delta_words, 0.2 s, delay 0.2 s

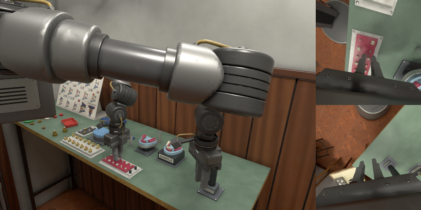R 142 449 583, 0 100 1, -31 -1 95, 23. L -161 558 879, 0 100 0, 59 0 80, 16. Base. Camera 587, 1 34 94, 100 -2 0

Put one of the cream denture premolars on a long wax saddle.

R right 0 L down 2 tipaway 0 B500500500
